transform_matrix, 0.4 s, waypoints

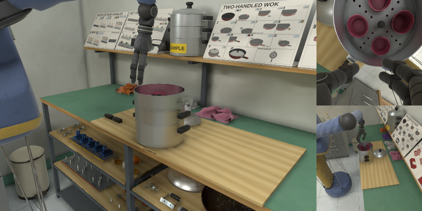R 609 -44 275, -11 11 -99, -78 -62 2, 44, tips 0 -32 177, 15 36 179, -15 32 178. Camera -45 -806 473, 68 67 -31, 70 -71 0
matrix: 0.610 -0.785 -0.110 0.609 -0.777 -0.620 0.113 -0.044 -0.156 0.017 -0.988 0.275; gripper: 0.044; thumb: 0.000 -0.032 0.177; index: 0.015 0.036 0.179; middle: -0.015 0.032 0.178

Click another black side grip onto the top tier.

matrix: 0.351 -0.934 -0.067 0.618 -0.933 -0.355 0.060 0.049 -0.079 0.042 -0.996 0.223; gripper: 0.030; thumb: 0.000 -0.026 0.176; index: 0.015 0.028 0.178; middle: -0.015 0.025 0.178
